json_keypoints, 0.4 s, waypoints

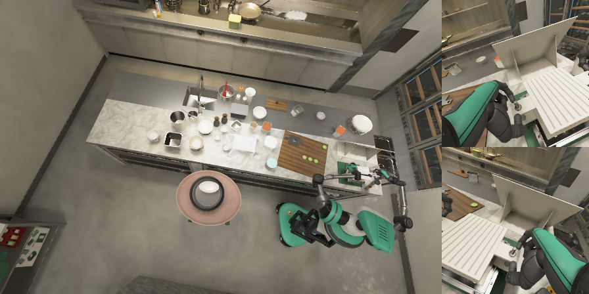R 629 -196 188, -12 35 -93, 95 32 0, 16, tips 17 25 107, 17 67 108, 6 45 63, -10 44 56, -22 42 51. L 563 6 191, 12 -35 -93, -95 -31 -1, 16, tips 18 -25 107, 18 -67 109, 6 -45 63, -10 -43 56, -22 -42 51. Base. Camera -496 1036 1925, 35 13 -93, 46 -88 5
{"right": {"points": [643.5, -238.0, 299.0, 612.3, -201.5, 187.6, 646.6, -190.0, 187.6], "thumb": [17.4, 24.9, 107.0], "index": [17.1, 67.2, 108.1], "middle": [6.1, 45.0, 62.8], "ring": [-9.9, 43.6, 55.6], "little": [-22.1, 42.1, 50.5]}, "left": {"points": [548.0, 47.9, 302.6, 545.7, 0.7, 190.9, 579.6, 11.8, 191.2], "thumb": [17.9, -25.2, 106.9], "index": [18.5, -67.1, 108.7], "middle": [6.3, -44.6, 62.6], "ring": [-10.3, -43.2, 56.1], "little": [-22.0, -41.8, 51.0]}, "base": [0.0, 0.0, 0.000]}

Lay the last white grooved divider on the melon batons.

{"right": {"points": [643.2, -238.1, 262.7, 619.1, -199.2, 151.3, 639.0, -192.5, 151.3], "thumb": [18.5, 42.6, 99.0], "index": [20.2, 49.0, 98.7], "middle": [6.1, 45.0, 62.9], "ring": [-10.3, 43.9, 55.1], "little": [-21.4, 41.2, 51.4]}, "left": {"points": [547.4, 48.3, 266.4, 552.5, 3.5, 154.7, 572.3, 10.0, 155.0], "thumb": [21.0, -45.2, 97.2], "index": [21.6, -46.8, 96.4], "middle": [6.2, -44.6, 62.5], "ring": [-10.7, -42.8, 55.6], "little": [-21.3, -41.0, 51.2]}}
